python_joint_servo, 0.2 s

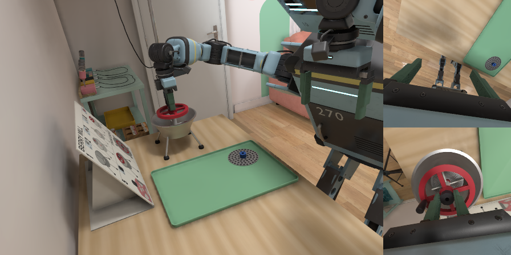R joints 150 72 -107 91 -80 103 36, 473 -490 1043, -1 0 -100, 29 96 0, 29. L joints 158 31 -91 99 -53 103 -108, 414 124 1185, 0 0 -100, 0 -100 0, 110. Torso joints 387. Base. Camera 933 425 1442, -45 -77 -45, -82 56 -14
right.servo_j([2.614, 1.258, -1.866, 1.595, -1.395, 1.799, 0.630])
right.gripper.move(0.029)
left.servo_j([2.756, 0.542, -1.594, 1.731, -0.924, 1.792, -1.884])
left.gripper.move(0.110)
torso.move(0.387)
base.move(0.000, 0.000, 0.000)

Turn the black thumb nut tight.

right.servo_j([2.642, 1.254, -1.902, 1.600, -1.394, 1.791, 1.122])
right.gripper.move(0.000)
